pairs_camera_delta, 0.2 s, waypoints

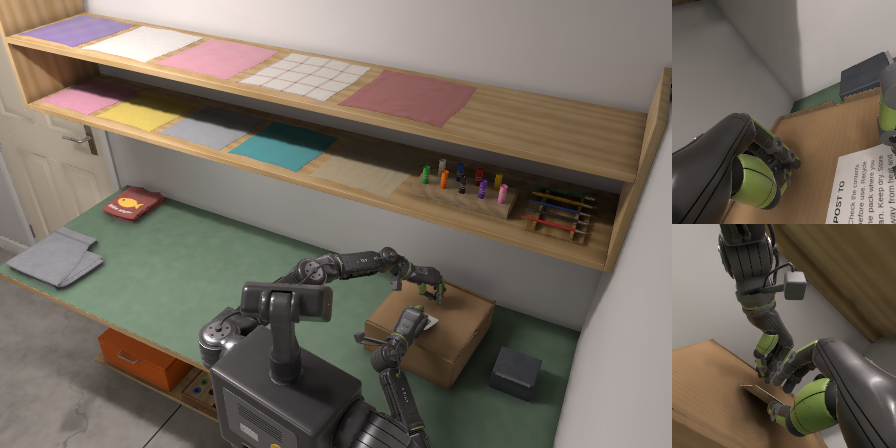R 237 287 1700, 41 16 90, 35 -94 1, 16, tips 15 31 124, 24 62 126, 6 62 125, -10 41 66, -22 39 59. L 316 239 1802, 35 77 53, -94 29 20, 0, tips 15 -48 117, 26 -52 126, 4 -48 125, -12 -51 122, -28 -53 109. Base. Camera 1384, 0 -82 -58

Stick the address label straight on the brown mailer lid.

R: position x=+3 y=+0 z=+5 rotation rx=-0.6 ry=+0.0 rz=+0.0 grip=-1 thumb thumb_x=+0 thumb_y=+0 thumb_z=+0 index index_x=+0 index_y=+0 index_z=-1 middle middle_x=+0 middle_y=+0 middle_z=+0 ring ring_x=+0 ring_y=+0 ring_z=+0 little little_x=+0 little_y=+0 little_z=-1 | L: position x=-4 y=-8 z=-1 rotation rx=-0.1 ry=+0.2 rz=-0.9 thumb thumb_x=-5 thumb_y=+4 thumb_z=+2 index index_x=-1 index_y=+1 index_z=+0 middle middle_x=+0 middle_y=-1 middle_z=+1 ring ring_x=+0 ring_y=-1 ring_z=+0 little little_x=+0 little_y=-1 little_z=+0 | base forward=+0 left=+0 turn_left=+0.0
